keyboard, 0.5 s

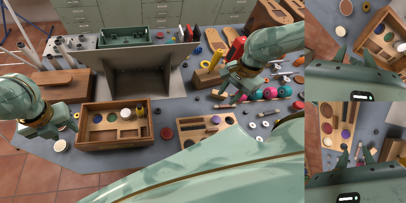R 273 451 286, -6 99 -12, -53 7 84, 43. L -274 447 149, 0 100 -2, 90 1 43, 51. Base. Head -25 60. Camera 570, 0 86 51, 100 0 0

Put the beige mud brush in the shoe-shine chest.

R> d9 r22 w27 i2 e20 l3
